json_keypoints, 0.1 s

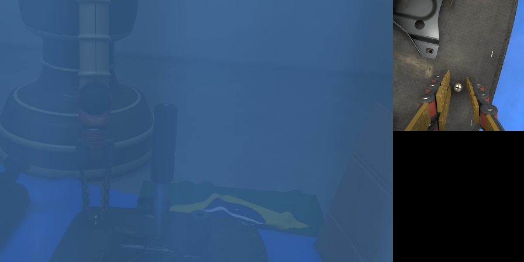R 577 -314 112, 27 -15 -95, -49 -87 0, 26. Camera 1585 -1000 803, -66 66 -36, 69 72 8
{"arm": {"points": [544.4, -295.8, 226.5, 587.9, -294.5, 112.4, 565.4, -334.2, 112.4]}}

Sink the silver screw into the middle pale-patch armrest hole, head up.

{"arm": {"points": [544.2, -295.8, 226.5, 581.6, -305.7, 112.4, 571.8, -323.0, 112.5]}}
